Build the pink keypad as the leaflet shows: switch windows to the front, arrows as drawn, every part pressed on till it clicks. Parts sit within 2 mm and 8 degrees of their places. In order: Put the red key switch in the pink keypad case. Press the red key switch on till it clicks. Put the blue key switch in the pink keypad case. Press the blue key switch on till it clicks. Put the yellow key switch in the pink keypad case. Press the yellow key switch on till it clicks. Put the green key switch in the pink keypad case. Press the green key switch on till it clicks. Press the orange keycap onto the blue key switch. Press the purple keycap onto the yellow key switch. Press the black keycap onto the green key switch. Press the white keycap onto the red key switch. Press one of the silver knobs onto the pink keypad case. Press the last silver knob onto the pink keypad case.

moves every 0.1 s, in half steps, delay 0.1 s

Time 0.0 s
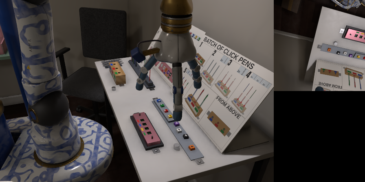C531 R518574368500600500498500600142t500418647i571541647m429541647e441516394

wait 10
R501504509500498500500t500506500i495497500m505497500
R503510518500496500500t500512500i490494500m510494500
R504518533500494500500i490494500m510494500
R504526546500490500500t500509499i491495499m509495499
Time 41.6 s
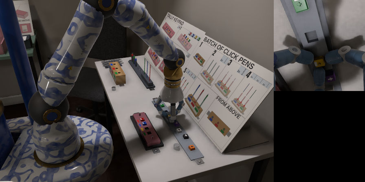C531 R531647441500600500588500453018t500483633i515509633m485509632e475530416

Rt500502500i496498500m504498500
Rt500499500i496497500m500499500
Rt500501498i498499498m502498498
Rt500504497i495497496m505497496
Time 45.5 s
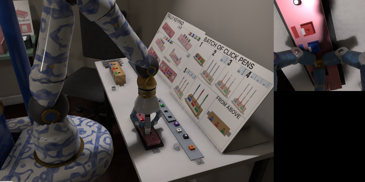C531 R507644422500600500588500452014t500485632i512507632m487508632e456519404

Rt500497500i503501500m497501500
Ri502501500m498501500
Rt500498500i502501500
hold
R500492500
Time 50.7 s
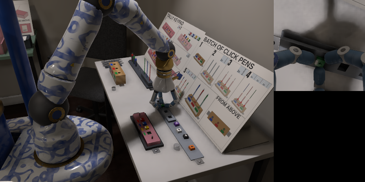C531 R525647461500600500512500401016t500484632i514508633m486508633e472532427

Rt500504501i500500499m500500499
R500502500t500504500i500500499m500500499
Rt500500499i496498497m504498497
Rt500501498i493496496m508496496
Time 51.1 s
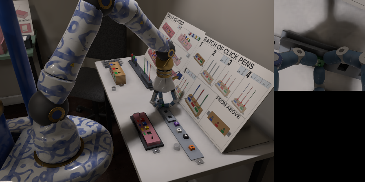C531 R525647461500600500512500401013t500488633i514508633m486508633e472532427

Rt500502497i491495495m509495495
Rm509496495
Rm509497495
Ri492497495
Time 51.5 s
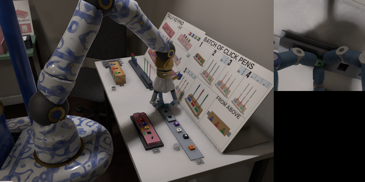C531 R525647461500600500512500401013t500487632i514507633m486507633e472532427

R500494500
R500482500
R496466486500486500500
R487452464500462500500
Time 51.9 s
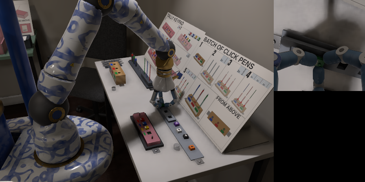C531 R525645460500600500513500401013t500487632i514507633m486507633e470530425

R477458436500438500500
R470476412500416500500
R465492402500404500500
R464498398500398500500
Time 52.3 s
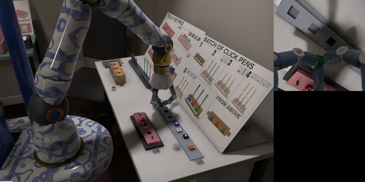C531 R521638448501600500552500415013t500487632i514507633m486507633e465524416

R464498398497398501500
R464500398497398501500i491497495m510498495
R467504407499408502500
R473508424499422502500
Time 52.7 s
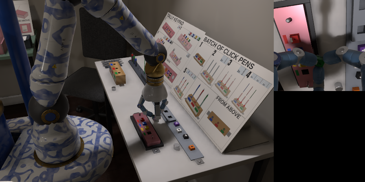C531 R512638424501600501598499482013t500487632i514507633m486507633e455519402

R483514450497450501500
R492522479497478501500
R497522495
R500514500
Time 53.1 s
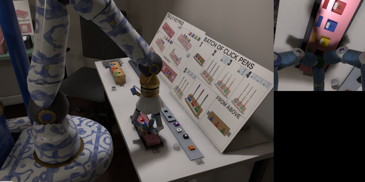C531 R509640415500600500599500513013t500487632i514507633m487507634e454519400

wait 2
R500500500
hold
Rt500502499m510498494
R500500500501500498500
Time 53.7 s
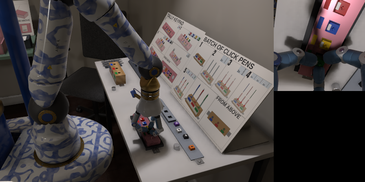C531 R509642415500600500599500513013t500487632i514507633m487507634e456519401

R500502500502500494500
R498504499501502492500
R498502499500502494500
R500502500501500496500i490498495
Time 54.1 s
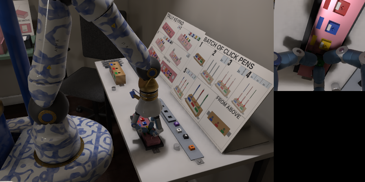C531 R509643415504600500599496512013t500487632i514507633m487507633e454519401

R500504500
R500506500
R500506500499500504500
R500508500498500506500
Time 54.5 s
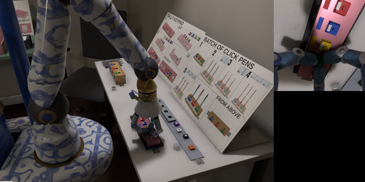C531 R509643415505600501599495512013t500487632i514507633m487507633e454519400

R500510500499500508500i490497495
R502506501i492498495
hold
R500504500499500502500
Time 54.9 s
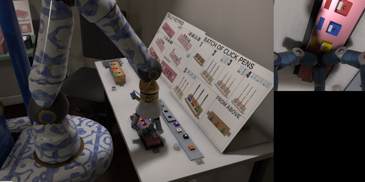C531 R509644415501600500599499512012t500487632i513507633m488507632e457519401

hold
hold
R500502500
R500500500
R500496500
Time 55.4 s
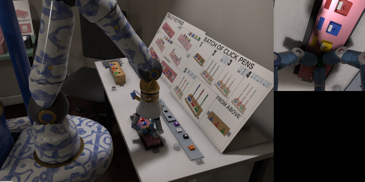C531 R509644415500600500599500512012t500487632i513507633m488508632e457519401

R500490500i491498495m507497496
R500488500i492499496m506498497
R500492500
hold
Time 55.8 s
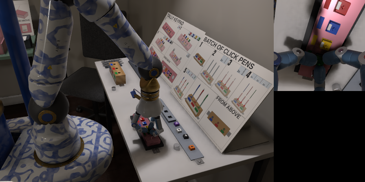C531 R509642415500600500599500512012t500487632i513507633m488507633e456519401

R500498500m507497496
Ri492498495
hold
Rm508497496
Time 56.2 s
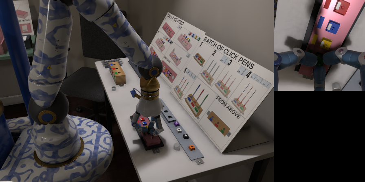C531 R509642415500600500599500512011t500488632i513507633m488507633e456519401

R501502498494496498500
R503504499491492495500i491498495
R503504499493492496500
R500504500494496498500
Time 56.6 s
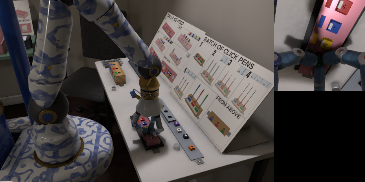C531 R509643415502600497599499515011t500488632i513507633m488507633e456519401

R500504500496500499500
R500506500
R500508500502500501500
R500508500506500502500t500503498
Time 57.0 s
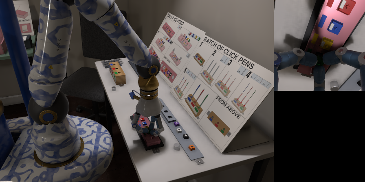C531 R509643415503600494599498517011t500487632i513507633m488507633e456519402

R501510498509500505500
R501510498509500505500
hold
hold
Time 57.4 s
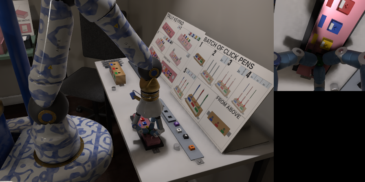C531 R509643415501600499599499517012t500487631i513507632m488507632e457519401

R500510500
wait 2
R498508499
R498506499
R498500499
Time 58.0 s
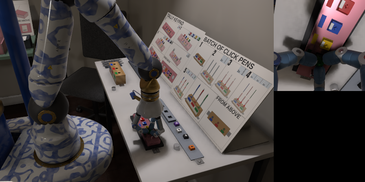C531 R509643415501600500599499517012t500487631i513507632m488507632e457519401

R498496499
R500494500
R500494500i492497495m508497496
R500496500
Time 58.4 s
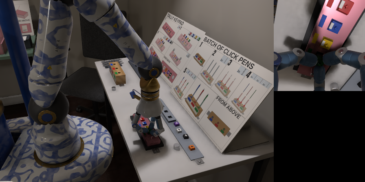C531 R509642415501600500599500517011t500488631i512508633m488507633e456519401

hold
hold
R500502500494496500500m508497495
R499504502488494498500
R499504502489496496500
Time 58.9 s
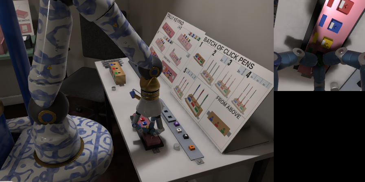C531 R509642415501600497598500519011t500488631i512507633m488507633e456519401

R500504500492498497500
R500504500
R500504500
R500506500504500501500
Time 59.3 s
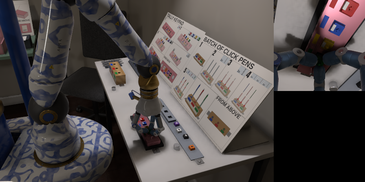C531 R509643415502600492598499520011t500488631i512507633m488507633e456519402

R500506500508500503500
R501508498509500503500
R501510498511500504500
R500510500
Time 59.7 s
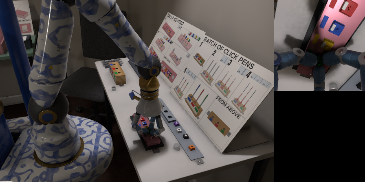C531 R509643415501600496598500520012t500487631i512507632m487507632e457519401

R500510500504500501500
hold
hold
R500508500
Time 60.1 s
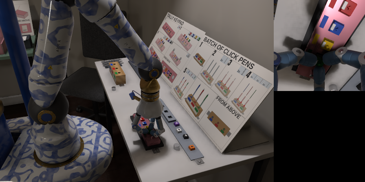C531 R509643415500600500598500520012t500487631i513507632m487507631e457519401

R500504500
R500500500m507498498
R500496500
R499494502
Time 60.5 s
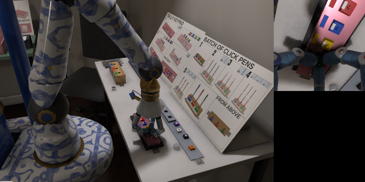C531 R509643415500600500598500520011t500488631i512507633m487507633e456519401

R499492502
hold
hold
hold
R497500501493496496500
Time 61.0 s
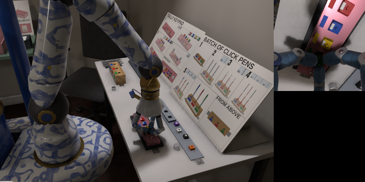C531 R509642415500600500598500520011t500488631i512507633m487507633e456519400

R497500503486494491500i492496495m508497496
R497502503486494491500
R499502502491498495500
R500502500m508498495
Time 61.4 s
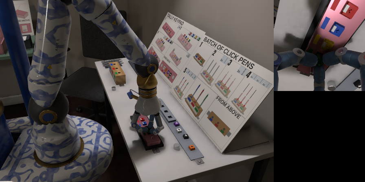C531 R508642415505600493597497523011t500488631i512507633m488507633e454519402

R500504500
hold
R501504498
hold
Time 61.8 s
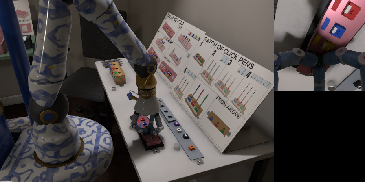C531 R509643415505599491597497523011t500488631i512507633m488507633e455519402

R500504500502500501500
R500504500504500501500
R500506500504500501500
hold
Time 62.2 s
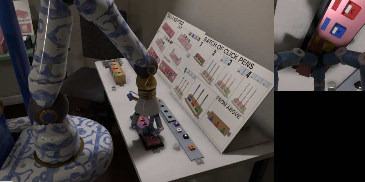C531 R509643415505600493597497523011t500488631i512507633m488507633e455519402

hold
R500504500505500504500
R500504500508500507500
R500504500508498507500
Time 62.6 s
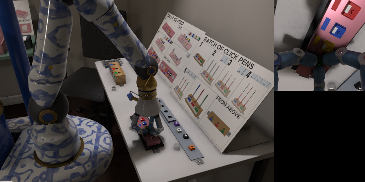C531 R509644415504600495597497523011t500488631i512507633m487507633e456519402

R500504500507498504500
hold
R500502500502500501500
hold
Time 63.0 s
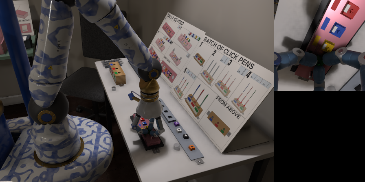C531 R509644415501600500597499524011t500487632i512507633m487507633e457519401

hold
Rt500502499i495497496m506498496
R500502500499500502500t500501500i498499499m502499499
R498502499t500499500i501500500m499500500
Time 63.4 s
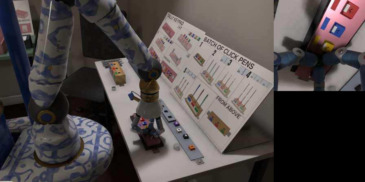C531 R509644415501600500597499523011t500487632i512507633m488507633e457519400

Rt500498500i501501500m499501500
Rt500497500i502501500m498501500
Rt500497500i503501500m497502500
Rt500497500i504502501m497502501
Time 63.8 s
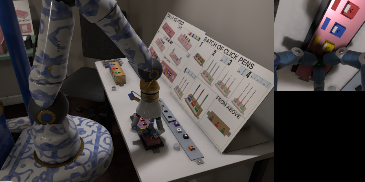C531 R509644415500600500597500523014t500486632i513508632m487507632e457519400

Ri505502501m497502501
hold
Ri505502502
R499498502i505501502
